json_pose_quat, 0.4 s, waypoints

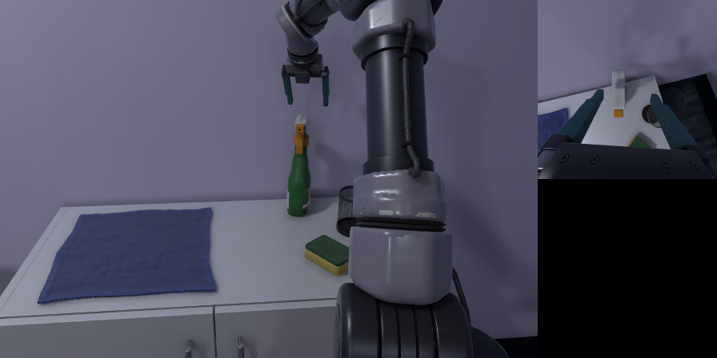R 293 -842 342, -13 -52 -84, -98 19 3, 80. Camera 344 260 639, 4 -90 -43, -100 -5 1
{"arm": {"position": [0.293, -0.842, 0.342], "rotation": [0.223, 0.612, -0.740, 0.167], "gripper": 0.080}}

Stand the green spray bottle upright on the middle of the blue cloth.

{"arm": {"position": [0.307, -0.863, 0.324], "rotation": [0.209, 0.626, -0.729, 0.180]}}
